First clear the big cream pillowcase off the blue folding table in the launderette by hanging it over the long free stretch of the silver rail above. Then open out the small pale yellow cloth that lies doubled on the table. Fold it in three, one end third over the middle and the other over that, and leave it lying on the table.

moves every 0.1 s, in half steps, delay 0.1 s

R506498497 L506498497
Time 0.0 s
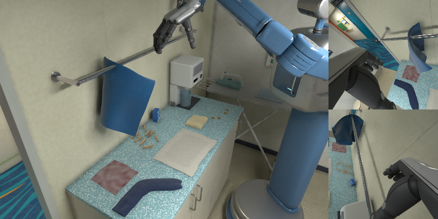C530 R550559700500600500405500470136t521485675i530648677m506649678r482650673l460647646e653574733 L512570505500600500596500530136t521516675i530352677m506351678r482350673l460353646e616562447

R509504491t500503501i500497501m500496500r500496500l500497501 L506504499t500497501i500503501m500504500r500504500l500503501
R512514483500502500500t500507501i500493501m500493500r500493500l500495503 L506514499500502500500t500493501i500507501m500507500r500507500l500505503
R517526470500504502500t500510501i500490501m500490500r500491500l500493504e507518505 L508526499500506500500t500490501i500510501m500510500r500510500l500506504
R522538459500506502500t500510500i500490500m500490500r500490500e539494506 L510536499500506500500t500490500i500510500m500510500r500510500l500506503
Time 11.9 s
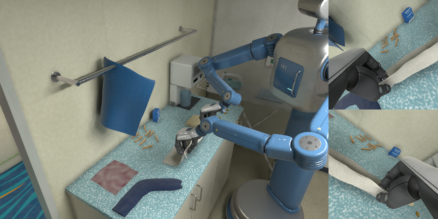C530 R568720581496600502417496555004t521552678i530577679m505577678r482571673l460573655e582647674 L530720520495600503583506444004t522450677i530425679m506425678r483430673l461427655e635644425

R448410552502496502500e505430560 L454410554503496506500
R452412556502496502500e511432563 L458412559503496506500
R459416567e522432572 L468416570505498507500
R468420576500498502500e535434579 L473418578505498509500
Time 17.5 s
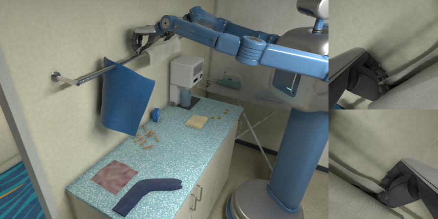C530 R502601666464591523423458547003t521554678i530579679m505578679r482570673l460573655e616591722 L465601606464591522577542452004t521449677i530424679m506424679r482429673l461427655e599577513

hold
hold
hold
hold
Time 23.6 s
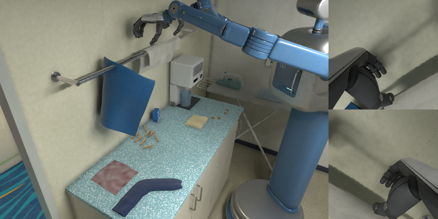C530 R515584658463590523423457547062t521525677i530608678m505608678r482609673l460612655e613585719 L478583598463590522577543452062t521476677i530392678m505392678r482391673l461388655e603562489

R590520445498500496500 L592504443e521482401
R587542450497500494500 L589508448e524484413
R572570462495500491500 L572516458
R554592476495500489500 L553524472
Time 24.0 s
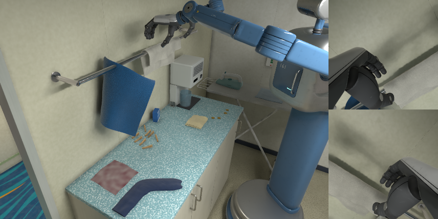C530 R532589648464591522423458548062t521525677i530608678m505608678r482609673l460612655e614586720 L495585587462590522576544453063t521476677i530392678m505392678r482391673l461388655e609558468

R539608486494500487500 L536528480
R531612490494500487500 L530530482
R529612489494500487500 L528526483
R531608488493500489500 L530522480
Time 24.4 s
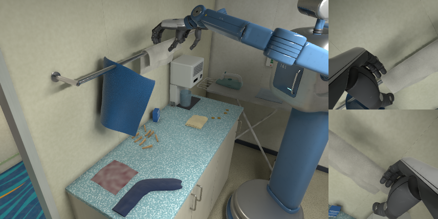C530 R539611645470594518420465549062t521525677i530608678m505608678r482609673l460612655e617592722 L502590583463590522577543452063t521476677i530392678m505392678r482391673l461388655e611560461

R531606486493500489500 L528518483
R531606490495500491500 L524516485
R525610493495498491500 L519512490
R522610496495498491500 L515512492
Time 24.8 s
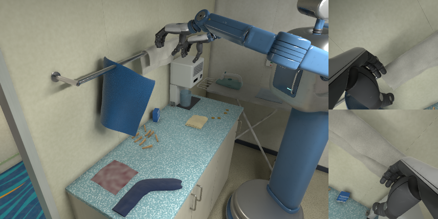C530 R545633643477596515418472550062t521525677i530608678m505608678r482609673l460612655e621597725 L507594580463590522577543452063t521476677i530392678m505392678r482391673l461388655e612561457

R518612500495498491500 L511508495e500500500
R518610498495498493500 L509504495
R516610498495496493500
R516610500495496493500
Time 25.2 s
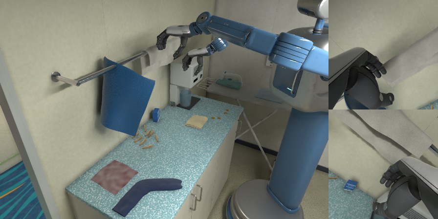C530 R548656642482598511416479550062t521525677i530608678m505608678r482609673l460612655e624601727 L508596580464591522577542452063t521476677i530392678m505392678r482391673l461388655e613561455

R514610500495496494500e502512504
R514610500495498494500e498512498
R512610499495498494500e492514497
R512612501495496493500e487514493
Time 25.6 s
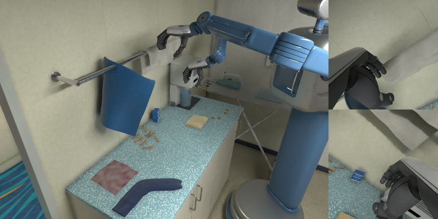C530 R551679643487599508414485549062t521525677i530608678m505608678r482609673l460612655e625604727 L508596579464591522577542452063t521476677i530392678m505392678r482391673l461388655e613561455

R514612500495496494500e487516491
R512610503495498494500
R514612500497498494500
R512610499497496494500
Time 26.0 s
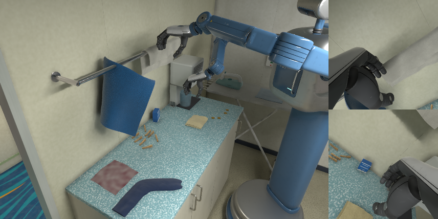C530 R553703643492600505412491547062t521525677i530608678m505608678r482609673l460612655e621607725 L508596580464591522577542452063t521476677i530392678m505392678r482391673l461388655e613561455

R514610498495496494500
R512608501495498494500e467524480
R512602501495498494500
R510590499495498494500
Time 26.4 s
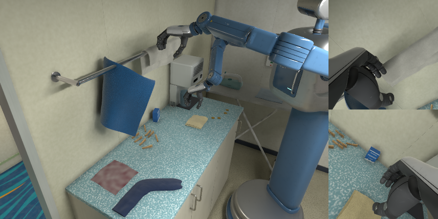C530 R556726643497600502411496545062t521525677i530608678m505608678r482609673l460612655e616613721 L508596579464591522577542452063t521476677i530392678m505392678r482391673l461388655e613560455

R510568499498498496500
R508542499
R506518497
R504504498500500500500
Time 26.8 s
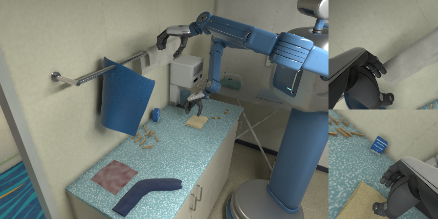C530 R557738643499600501410499544062t521525677i530608678m505608678r482609673l460612655e613616719 L508596580464591522577542452063t521476677i530392678m505392678r482391673l461388655e613560455

hold
hold
hold
R502498500
hold
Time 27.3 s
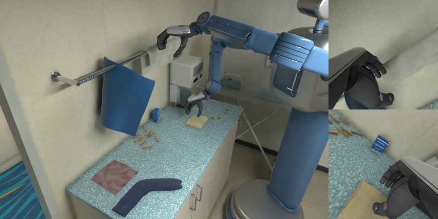C530 R557739643499600501410499544062t521525677i530608678m505608678r482609673l460612655e613616719 L508596579464591522577542452063t521476677i530392678m505392678r482391673l461388655e613561455

R502498500 L502498500
R500498500 L500498500
hold
hold
hold
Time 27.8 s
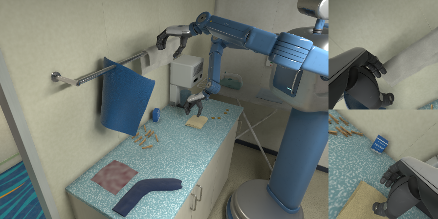C530 R556739643499600501410499544062t521525677i530608678m505608678r482609673l460612655e613616719 L508596580464591522577542452063t521476677i530392678m505392678r482391673l461388655e612561456

R500512502500502500500
R495528507500504500500
R491546511500506500500e476518481
R489552511500508500500e471520477
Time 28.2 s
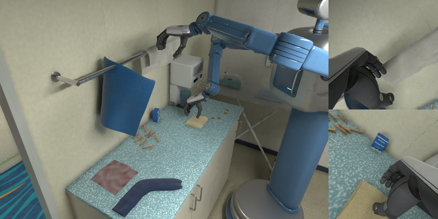C530 R555744645500600501412499547062t521525677i530608678m505608678r482609673l460612655e611618717 L508596580464591522577542452063t521476677i530392678m505392678r482391673l461388655e612561456

R495546507e475520479
R498532502e482516484
R502514500500500502500
R504504500
